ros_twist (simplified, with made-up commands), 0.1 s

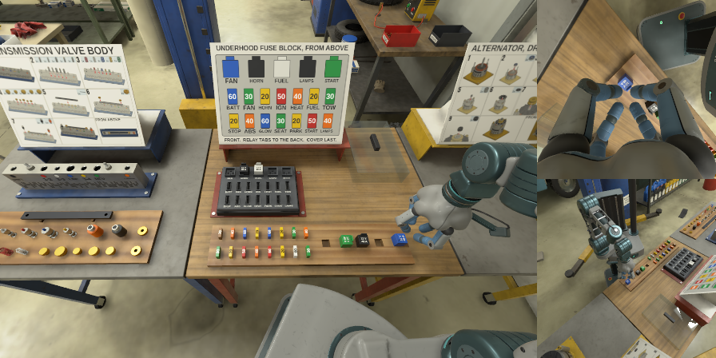R 397 -15 122, 0 0 -100, -50 87 0, 24, tips 0 -22 156, 22 0 155, 0 21 155, -20 0 155. Base. Head 29 54. Camera 4 198 676, 51 28 -81, 48 -88 0

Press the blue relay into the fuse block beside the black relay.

twist: {linear: {x: 0.001, y: 0.000, z: -0.012}, angular: {x: 0.00, y: 0.00, z: 0.00}}
gripper: {position: 0.033}
thumb: {thumb_x: 0.000, thumb_y: 0.000, thumb_z: 0.000}
index: {index_x: 0.000, index_y: 0.000, index_z: 0.000}
middle: {middle_x: 0.000, middle_y: 0.000, middle_z: 0.000}
ring: {ring_x: 0.000, ring_y: 0.000, ring_z: 0.000}
cmd_vel: {linear: {x: 0.000, y: 0.000}, angular: {z: 0.00}}
head: {pan: 0.00, tilt: 0.00}
